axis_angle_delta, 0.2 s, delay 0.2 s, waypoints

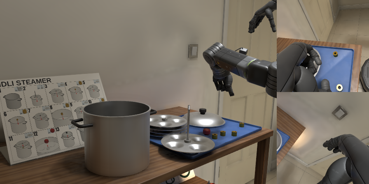R 435 41 460, 0 0 -100, 100 0 0, 96, tips 15 -12 123, 21 106 124, 4 106 125, -13 107 122, -28 104 102. L 389 341 179, -28 -20 -94, -58 81 0, 20, tips 16 -22 107, 17 -71 107, 7 -44 74, -10 -41 66, -21 -39 60. Base. Camera -234 1372 403, 76 -63 -18, -64 -77 0

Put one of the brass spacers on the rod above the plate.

right position: 0.0 0.0 0.0; rotation: 0.94 -0.24 -0.25 0.2
left position: 0.0 0.1 -5.8; rotation: -0.01 0.01 -1.00 5.0; gripper: 2.0; index: 0.0 0.0 0.0; middle: 0.0 0.0 -0.1; ring: 0.0 0.0 -0.1; little: 0.0 0.0 0.0
base: 0.0 0.0 0.0
